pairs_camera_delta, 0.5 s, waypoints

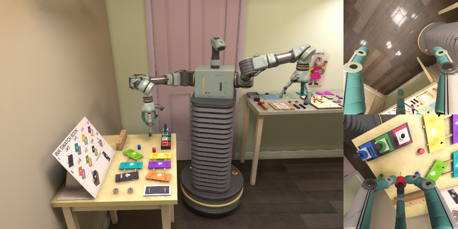R -138 58 1472, 4 92 40, -79 27 -55, 19, tips 0 -18 146, 15 8 146, -15 8 146. L 690 -98 1282, 4 92 40, -97 -6 25, 142, tips 0 82 147, 71 -41 147, -71 -41 147. Base. Camera 777, -4 -92 -39

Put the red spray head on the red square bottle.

R: position x=+91 y=+18 z=-37 rotation rx=-2.0 ry=-40.9 rz=-17.5 grip=-15 thumb thumb_x=+0 thumb_y=+19 thumb_z=-10 index index_x=-24 index_y=-14 index_z=-16 middle middle_x=+23 middle_y=-13 middle_z=-16 | L: position x=+1 y=+0 z=+0 rotation rx=+0.0 ry=+0.0 rz=+0.1 | base forward=+0 left=+0 turn_left=+0.0
